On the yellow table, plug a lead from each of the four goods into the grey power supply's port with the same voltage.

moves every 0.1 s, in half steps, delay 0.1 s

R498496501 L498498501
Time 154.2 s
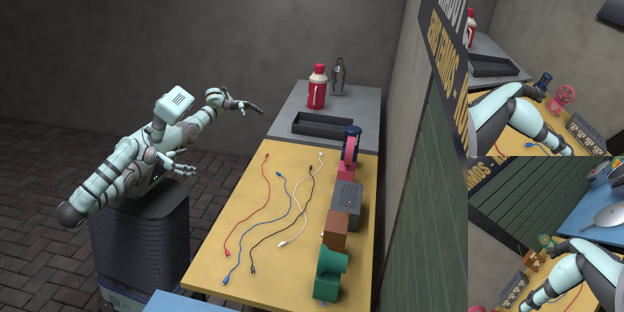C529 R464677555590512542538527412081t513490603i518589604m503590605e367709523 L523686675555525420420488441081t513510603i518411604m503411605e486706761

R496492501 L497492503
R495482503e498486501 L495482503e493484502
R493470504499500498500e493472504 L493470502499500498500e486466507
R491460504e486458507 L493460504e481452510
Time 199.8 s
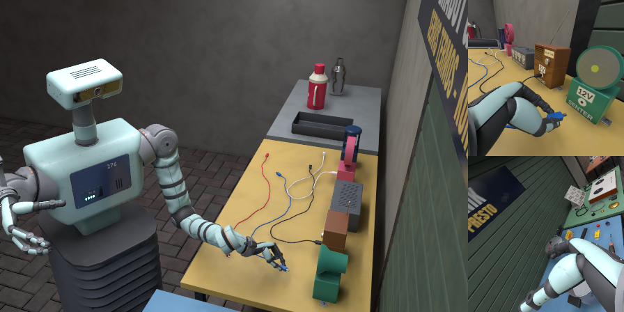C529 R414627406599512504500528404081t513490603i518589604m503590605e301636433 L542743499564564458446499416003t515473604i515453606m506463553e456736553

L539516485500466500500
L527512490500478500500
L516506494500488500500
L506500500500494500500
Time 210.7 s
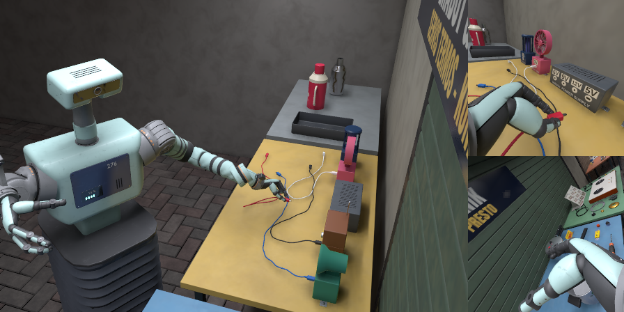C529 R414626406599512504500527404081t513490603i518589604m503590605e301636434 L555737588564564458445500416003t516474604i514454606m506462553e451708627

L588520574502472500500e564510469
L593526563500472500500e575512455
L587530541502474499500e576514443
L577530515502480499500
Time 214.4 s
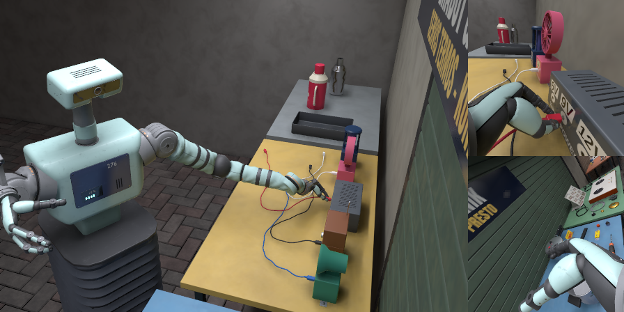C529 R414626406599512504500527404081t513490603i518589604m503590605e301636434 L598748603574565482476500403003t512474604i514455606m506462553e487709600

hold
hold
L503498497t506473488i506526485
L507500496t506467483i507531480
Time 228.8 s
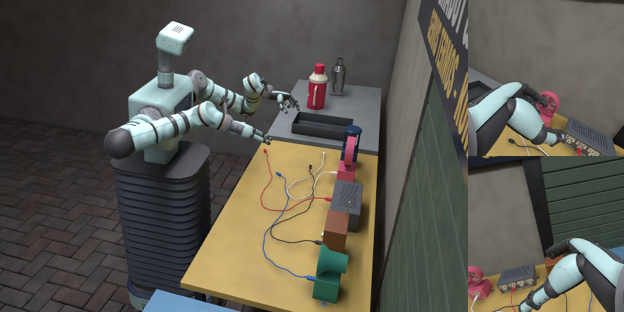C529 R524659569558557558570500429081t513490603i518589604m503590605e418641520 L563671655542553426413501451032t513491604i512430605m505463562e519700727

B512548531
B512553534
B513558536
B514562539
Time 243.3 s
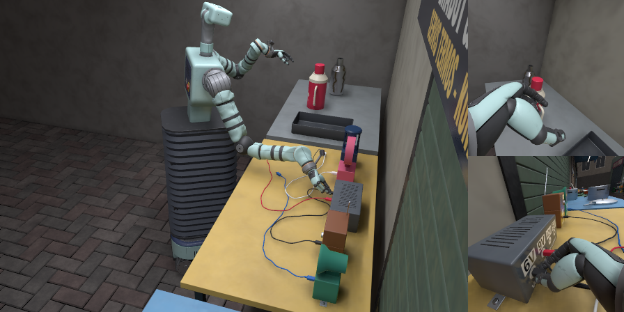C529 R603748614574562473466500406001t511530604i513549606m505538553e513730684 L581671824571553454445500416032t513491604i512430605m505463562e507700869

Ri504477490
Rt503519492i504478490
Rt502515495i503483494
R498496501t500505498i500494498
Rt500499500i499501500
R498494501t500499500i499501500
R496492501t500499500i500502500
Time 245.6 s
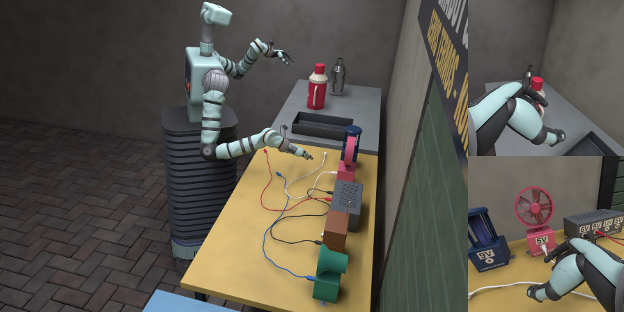C529 R588737673562560550563501422032t512509604i512570605m505537562e474731670 L581671824571553454445501416032t513491604i512430605m505463562e507700869

R571510578500446498500
R577514569502448499500
R581520562502450499500
R579524555500454500500e617458493
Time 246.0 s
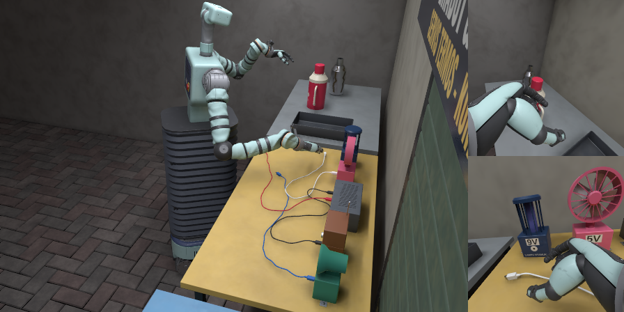C529 R602740692537560571588501453032t512509604i512570605m505537562e493723658 L581671824571553454445501416032t513491604i512430605m505463562e507700869

R565526545498462500500e600478521
R546526539500468498500
R524522529500480498500
R508516517499490498500
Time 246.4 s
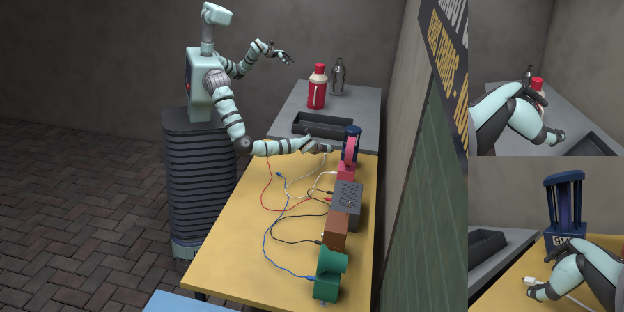C529 R616747703514559579598501482032t512509604i512570605m505537562e514717661 L581671824571553454445500416032t513491604i512430605m505463562e507700869

R500508508
hold
hold
hold
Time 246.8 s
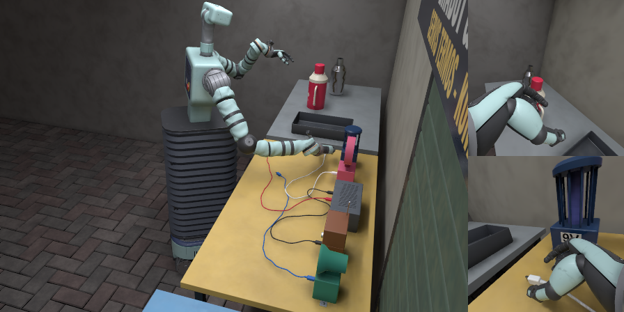C529 R617749705511559580599500486032t512509604i512570605m505537562e516718664 L581671824571553454445501416032t513491604i512430605m505463562e507700869

R498500500
R497506503
R493514513
R489518518
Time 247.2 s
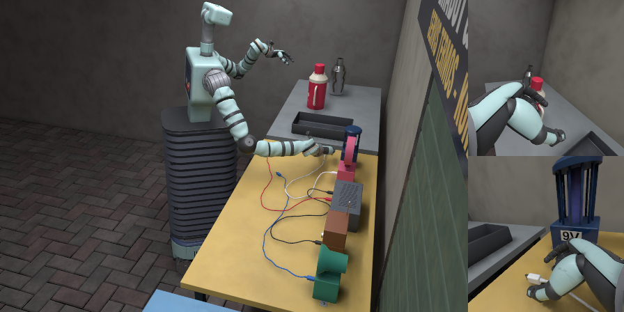C529 R617751706511560580599500486032t512509604i512570605m505537562e516718664 L581671824571553454445501416032t513491604i512430605m505463562e507700869

R487516517
R486510515
R485504509
R486500505
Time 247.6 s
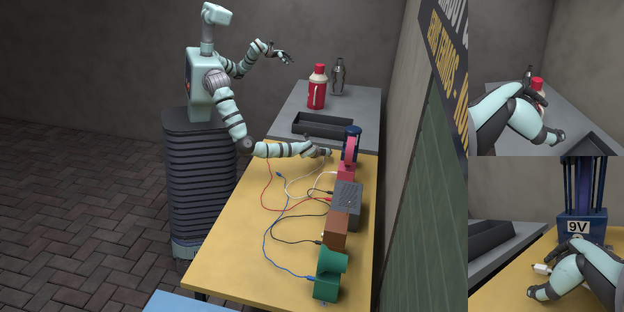C529 R615755709511560580599500486032t512509604i512570605m505537562e515720666 L581671824571553454445501416032t513491604i512430605m505463562e507700869

R485494502
R485490502
R485490502
R485490500
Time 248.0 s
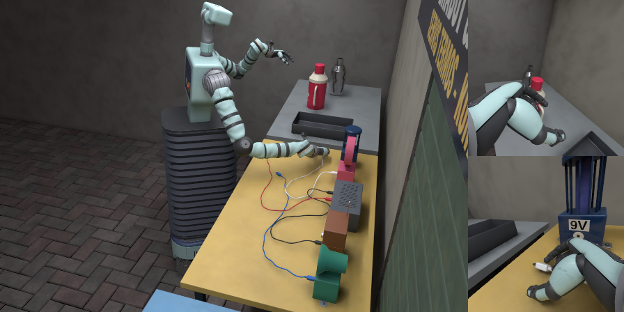C529 R612754710511560580599500486032t512509604i512570605m505537562e512721665 L581671824571553454445501416032t513491604i512430605m505463562e507700869

R490488498
R496486491
R506484477
R511482464
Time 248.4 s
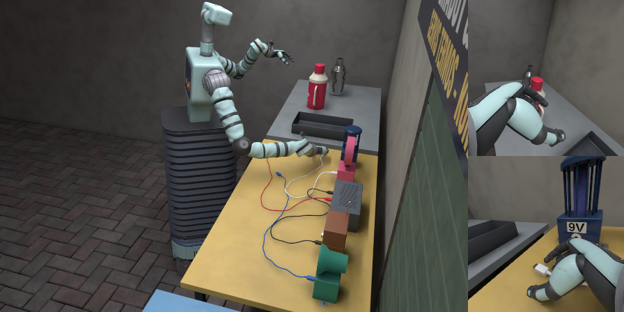C529 R611752708511560579599500486032t512509604i512570605m505537562e510720663 L581671824571553454445501416032t513491604i512430605m505463562e507700869

R513486464
R509490471500500502500
R504494484
R501496496500500500500
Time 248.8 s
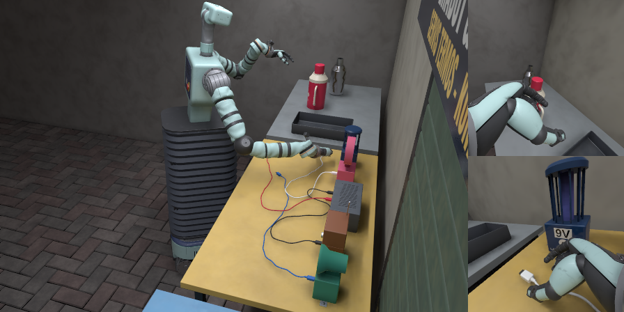C529 R613750701511560580599501486032t512509604i512570605m505537562e513718661 L581671824571553454445501416032t513491604i512430605m505463562e507700869

hold
hold
R497498505500506500500t500503500i500497500
R497502512500512500500t500506500i500495500
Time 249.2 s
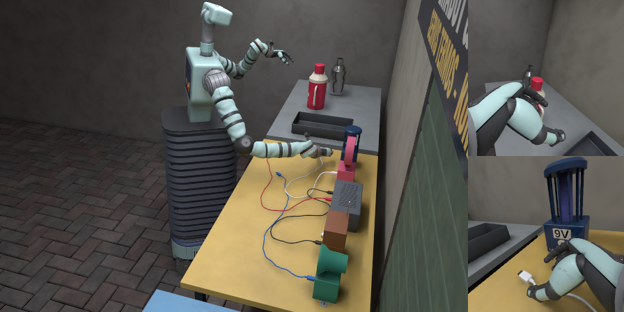C529 R614750701511560580599501486031t512509604i512570605m505537562e513718661 L581671824571553454445501416032t513491604i512430605m505463562e507700869

R497506518500520500500i500495500
R497508526500526500500t500504500i500495500
R498510531499528498500t500504500i500495500
R499512529499526498500t500504500i500495500
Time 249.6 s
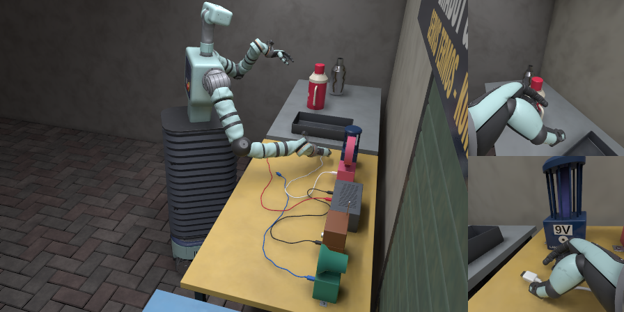C529 R614752705524560577595501470023t512515604i512564605m505537562e510720662 L581671824571553454445501416032t513491604i512430605m505463562e507700869

R500512523500518498500t500504500i500495500
R500512515500510500500t500504500i500495500
R500510508t500504500i500495500
R501506504500502500500t500504500i500495500
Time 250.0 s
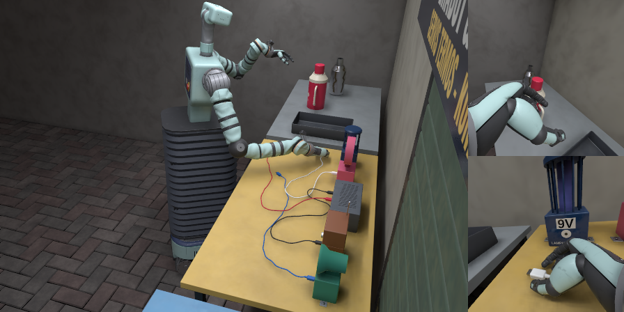C529 R615755709533559573591500459015t512519605i513558605m505537562e507727670 L581671824571553454445500416032t513491604i512430605m505463562e507700869

R500500502t500505500i500494500
Rt500505500i500494500
Rt500505500i501494500
Rt500505500i501494500
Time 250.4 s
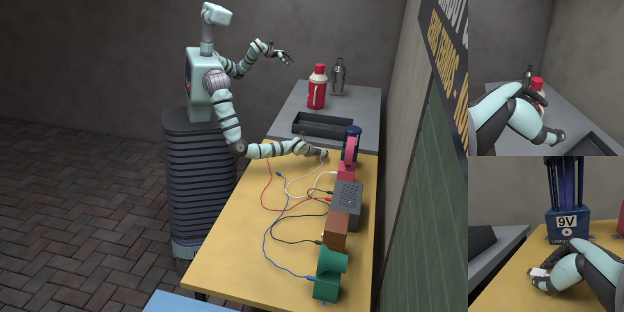C529 R615756710534559573591500458007t513524605i513551606m505537562e507727671 L581671824571553454445501416032t513491604i512430605m505463562e507700869

Rt500504499i501495499
Rt501511496i502489495m500500498
Rt501518493i503482492m500500497
Rt501516494i502485493
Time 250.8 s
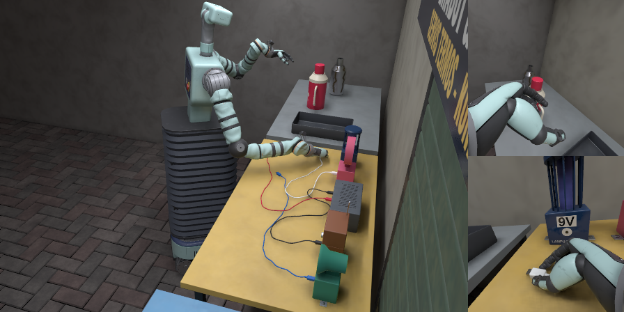C529 R615756710534559573591500458005t513525604i514549605m505537561e507727671 L581671824571553454445501416032t513491604i512430605m505463562e507700869

Rt501510497i502491497m500500497
Rt500508498i501493498
R498494500m500500497
R497482497500502500500i501492497
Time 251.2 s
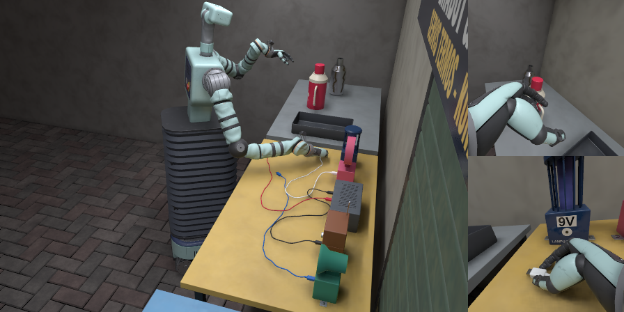C529 R615756710534559573591500458005t513526604i513550606m505537558e507727671 L581671824571553454445501416032t513491604i512430605m505463562e507700869

R494468492500508500500t501508498m500500497
R478454472500516500500
R463444443500526500500
R450446419500534500500t501509497i501491497m500500498
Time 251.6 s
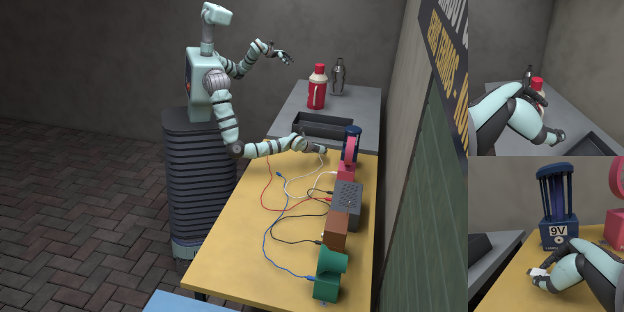C529 R612749704540560570587500450005t513525604i513549605m506537555e503729672 L581671824571553454445500416032t513491604i512430605m505463562e507700869

R443454407500536500500t502511497i502489497
R442462403500536498500t502513496i502488495m500501498
R445468399500536500500t502515495i503486494
R448474396500536500500t502516494i503484493
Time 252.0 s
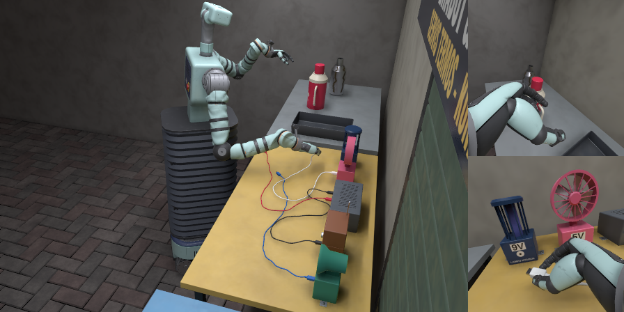C529 R601740683557559556570500429005t513526604i513549605m506538553e489732672 L581671824571553454445501416032t513491604i512430605m505463562e507700869

R451480394500538500500t502518494i503483493
R453486393500538500500
R454492391500536500500
R456496390500536500500
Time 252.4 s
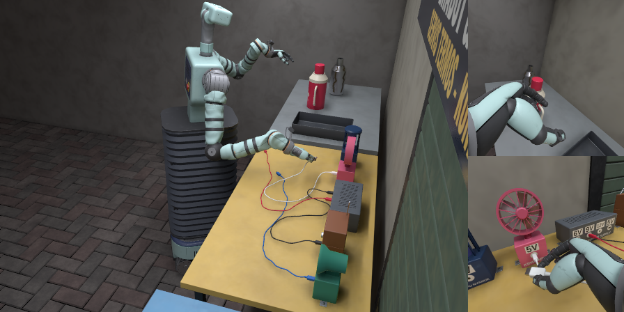C529 R591736659570560539547501412004t513526604i518549605m506538553e479732673 L581671824571553454445500416032t513491604i512430605m505463562e507700869

R460496391500538500500
R462500389500538500500
R465502388500538500500t505517494i498482492
R471506387500538500500e518498494
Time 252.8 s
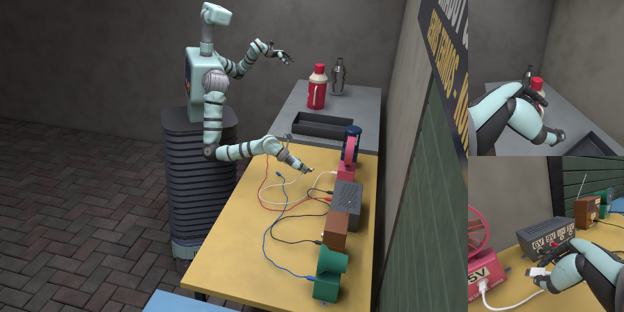C529 R582736633578559518521502402004t512527604i519549605m506538552e476732674 L581671824571553454445501416032t513491604i512430605m505463562e507700869

R477512387500538502500t506518494e527496490
R482516386500538502500t507518493i493483491e541496492
R487520387500538500500t509518494i492483491e552496491
R493524389500538500500t510517494i494482491e559492486
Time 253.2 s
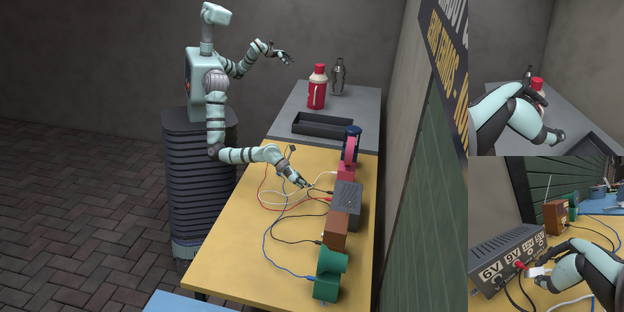C529 R578739607580560496494502400003t511527604i521547605m506538552e482731671 L581671824571553454445501416032t513491604i512430605m505463562e507700869

R497526392500536502500t510518493i498482491
R503524408500532502500t506519493i500484493
R509520426498526500500
R514514454498518500500t498518494i502485494
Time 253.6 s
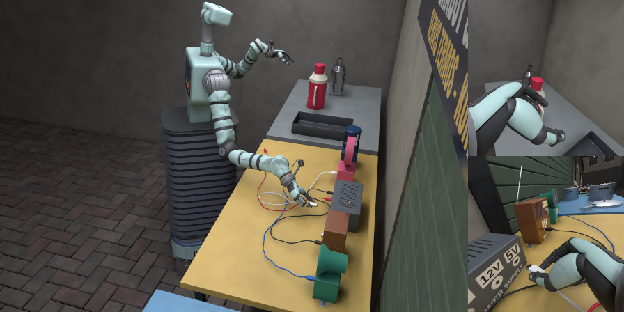C529 R578746585576560477469502405004t522526604i513548605m506538552e495728667 L581671824571553454445501416032t513491604i512430605m505463562e507700869

R516508479500510500500t496517494
R508502494
R500496498t494511497i501489496
Rt494506498i500493497
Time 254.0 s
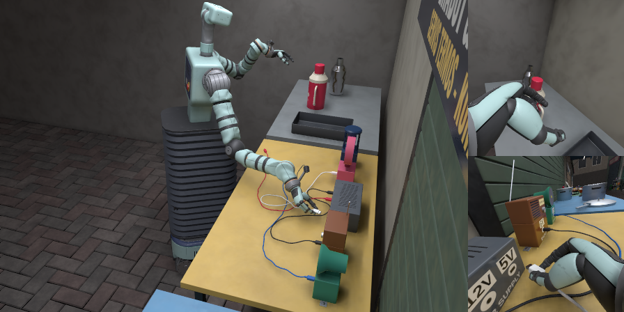C529 R580748580575560472463502407004t521527604i514549605m506538552e503725666 L581671824571553454445501416032t513491604i512430605m505463562e507700869

R500496502
hold
hold
hold
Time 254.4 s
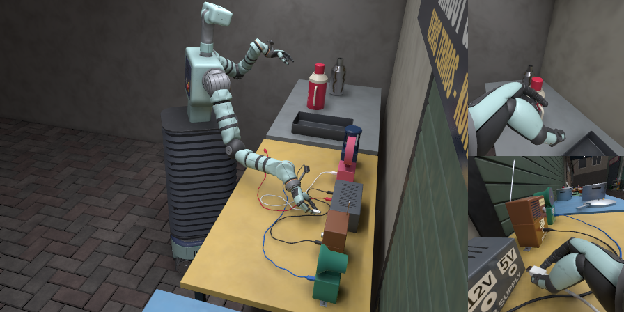C529 R580748579575560472463502407005t516526604i513550605m506538552e503725665 L581671824571553454445501416032t513491604i512430605m505463562e507700869

R499496504
hold
hold
hold
R507496498500498502500
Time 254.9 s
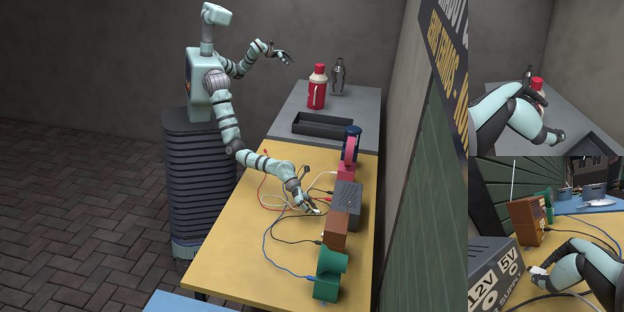C529 R581748580575560472463502407005t516526604i513550605m506538552e503725666 L581671824571553454445501416032t513491604i512430605m505463562e507700869

R518496494501496504500t498507498
R522498493500496506500
R522496493501496504500
R517496496
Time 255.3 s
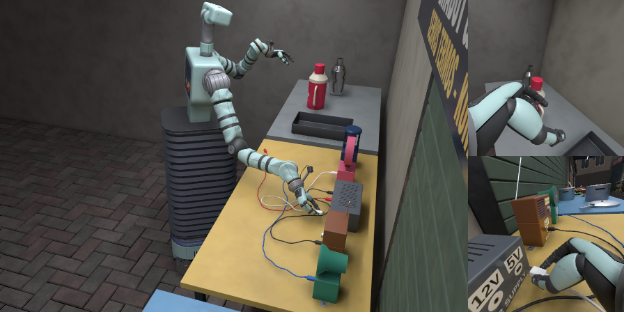C529 R584748579573563474465501406005t515526604i513550605m506538552e506723664 L581671824571553454445501416032t513491604i512430605m505463562e507700869

R511494497
R507494498
R505496497
R504496499
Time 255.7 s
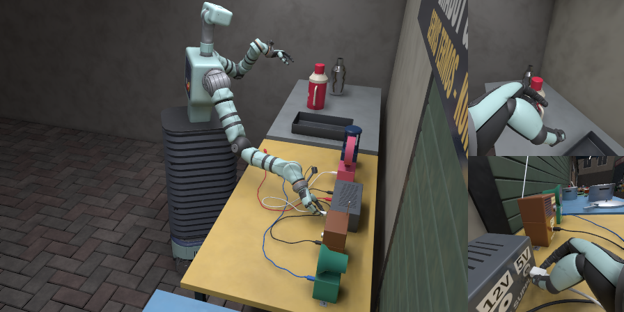C529 R588748578573563475466502406006t514526604i513550605m506538552e510720662 L581671824571553454445501416032t513491604i512430605m505463562e507700869

R502494499
R504496501
R505496503t501510498i502490497
R507496504t502511497i502488496
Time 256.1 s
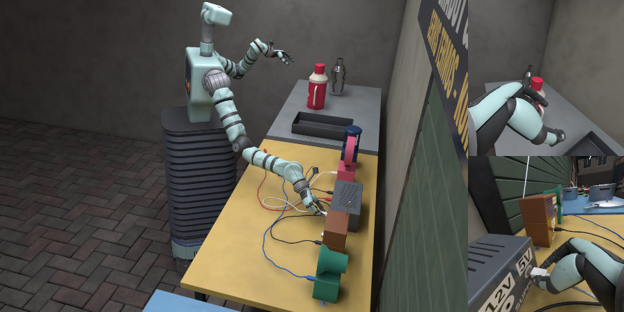C529 R589748577573563475466502406005t513526604i513550605m506538552e511719662 L581671824571553454445501416032t513491604i512430605m505463562e507700869

R507496504t502513496i503486495
Rt502514495i503484494
R505498503t502516495i503482493
Ri502481492
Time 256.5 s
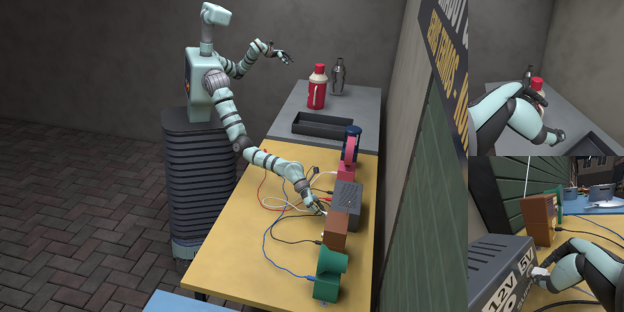C529 R589748577573563475466502406004t513527604i514550605m506538552e511719662 L580671824571553454445501416032t513491604i512430605m505463562e508700869

hold
Rt503515495
hold
R507496504t504525488i502471484m500500501
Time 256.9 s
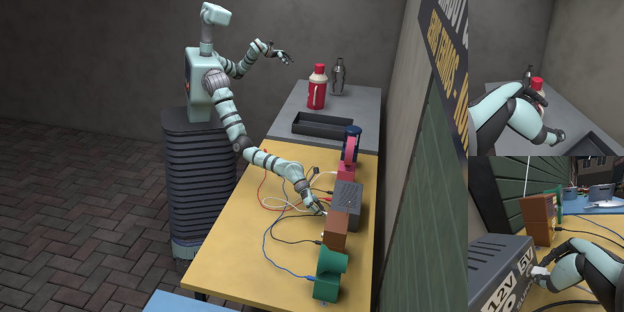C529 R589748577573564475466502406004t513528604i517550606m506538552e512719662 L581671823571553454445501416032t513491604i512430605m505463562e507700869

R510496502t505530485i503467480
R514498503
R516500504
R520500503m500500499
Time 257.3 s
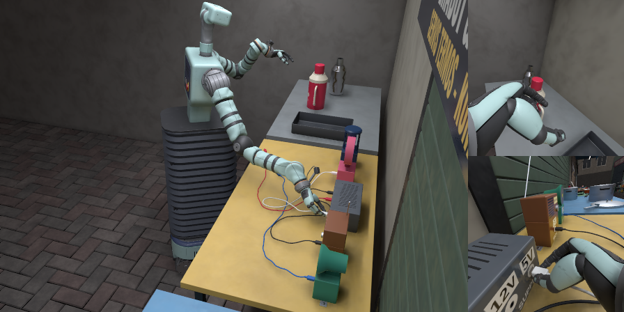C529 R590748577573564474466501406003t513528604i513550605m506538553e512719662 L580671824571553454445501416032t513491604i512430605m505463562e507700869

R522498504t505529485
R522500504t504530484
hold
hold
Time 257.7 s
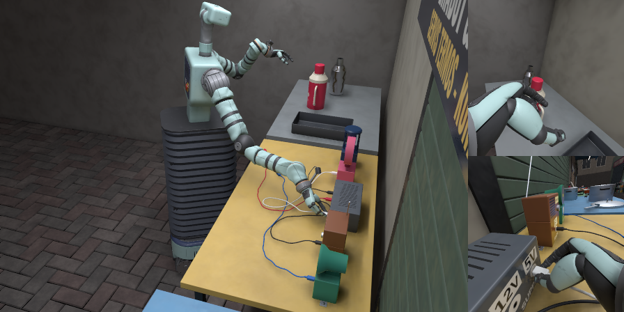C529 R591749577573564474465501406002t512529603i513551605m506538552e514718662 L580671823571553454445501416032t513491604i512430605m505463562e508700869

hold
hold
R507498504t505526487i507467482
R502496500t504522490i506470485
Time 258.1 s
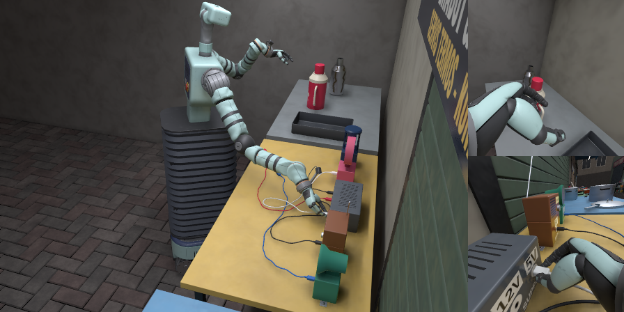C529 R591748577573563474465501406002t511531603i513552606m506538552e514718662 L580671824571553454445501416032t513491604i512430605m505463562e507700869

R498496500t504520491i505472487
R496496501t504519492i505475489
Rt503518493i504476490
R498494501500500500500t502517493i504477490
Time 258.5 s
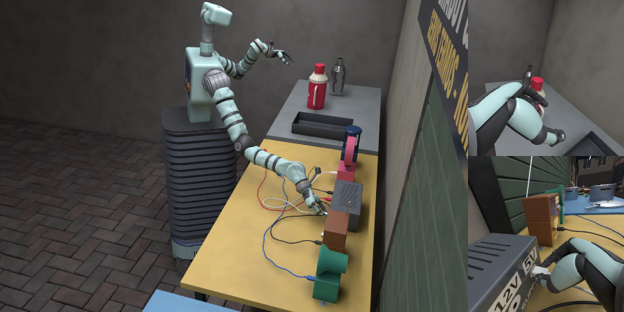C529 R591748577573564475466501406003t512530603i513552606m506538552e513718662 L581671824571553454445500416032t513491604i512430605m505463562e507700869

Rt502516494i504478491
Ri503479492
Rt501511496i502486495
Rt501507498i501491497
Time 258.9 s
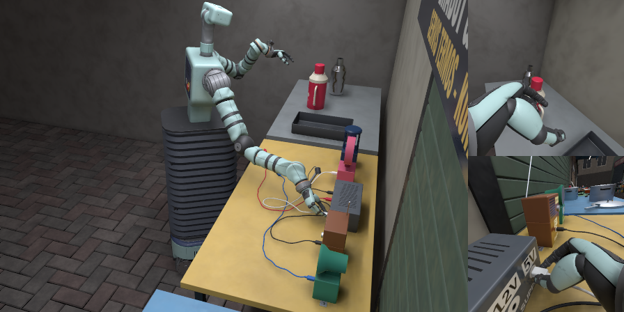C529 R590748577573564475466501406004t512528604i514551606m506538552e513718662 L581671824571553454445501416032t513491604i512430605m505463562e507700869

Rt500503499i500495499
R498494501t500501500i501500500
Rt500499500i500501500
R498492501
R493488502500498500500t500499500i500501500
R486482505500496500500t500498500i500502500e481504495
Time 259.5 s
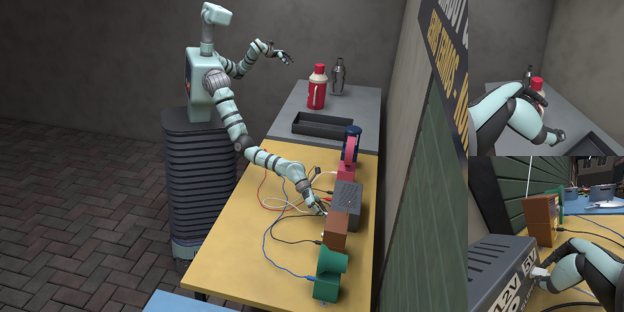C529 R590748577573564475466501406007t512526604i513553606m506538552e513718662 L581671824571553454445501416032t513491604i512430605m505463562e507700869

R474472514500488500500t501492500i500508499m500499504e456514493
R462458527500476498500t501487500i500513499m500499503e428520490
R459458541500462498500t501486500i500514499m500500505
R462466550500452500500i500509500m500500505
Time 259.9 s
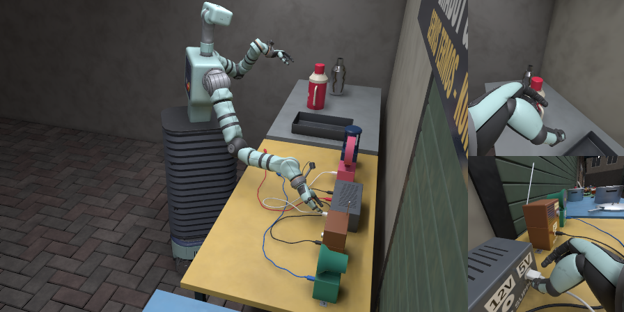C529 R585742580575564482475502403017t512519604i513560605m506537555e503721660 L581671824571553454445501416032t513491604i512430605m505463562e507700869

R470478554500448500500m500500505
R475486556500448498500m500499504
R477490556500448498500
R477490556500448498500
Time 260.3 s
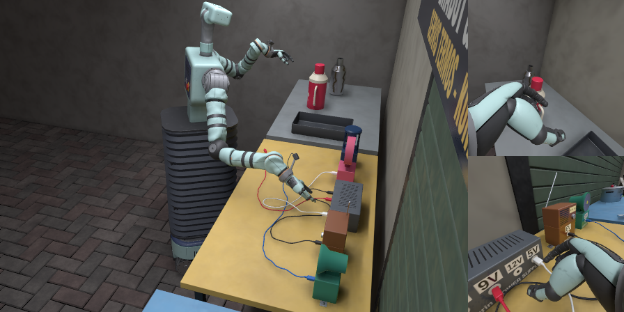C529 R579738592577564510512501401031t513510604i513569605m506537561e482720654 L581671824571553454445501416032t513491604i512430605m505463562e507700869

R478494554502446499500
R480496555502446499500m500500501
R480496555500448498500
R480496555500448498500
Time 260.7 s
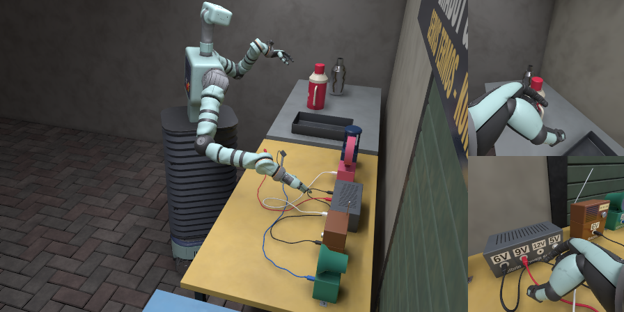C529 R574737606567563539550501413031t513509604i513569605m506536562e469709645 L581671824571553454445501416032t513491604i512430605m505463562e507700869

R482498555502448500500
R484500556500448498500
R484502556500448498500
R482504555500446498500
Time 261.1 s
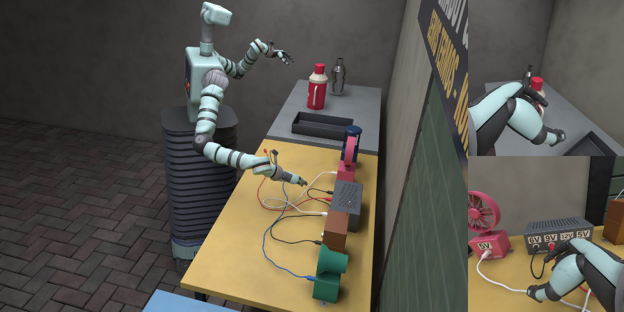C529 R570738619547563562579501438031t513509604i513569605m506536563e469708644 L581671824571553454445501416032t513491604i512430605m505463562e507700869

R482506555500446498500
R484506556500448500500
R486508556500448500500
R486510556500448500500
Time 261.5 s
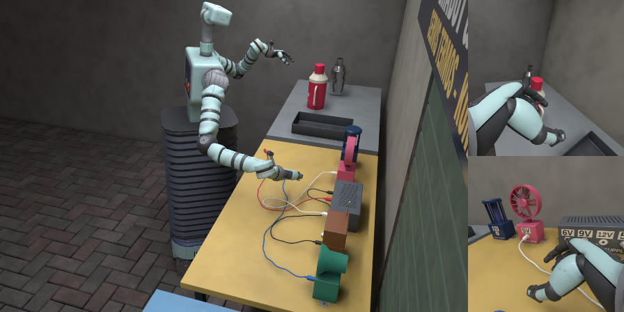C529 R566740631520562576597500474031t513509604i513569605m506536563e474708644 L581671824571553454445501416032t513491604i512430605m505463562e507700869

R486512556500450500500
R484516556502450500500
R485520550500454500500
R487522542500460500500
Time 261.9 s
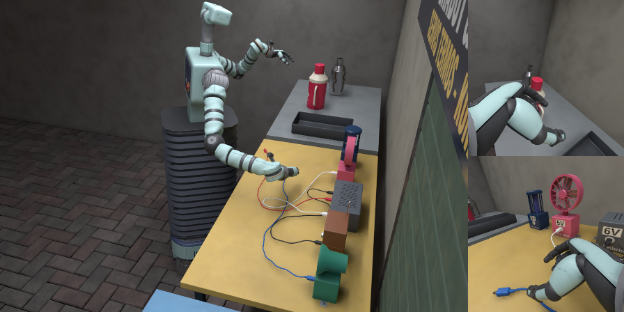C529 R562743644490562578599500513031t513509604i513569605m506536563e482708643 L581671824571553454445501416032t513491604i512430605m505463562e507700869

R492520531500470500500
R496516517500482500500
R496508509500490500500
hold
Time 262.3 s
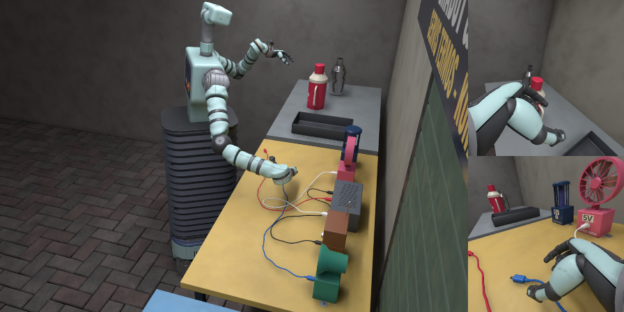C529 R559749651473562574594500535031t513509604i513569605m506536563e489708644 L581671824571553454445501416032t513491604i512430605m505463562e507700869

hold
R498496501
hold
R497498505t500506500i500495500
R495500511
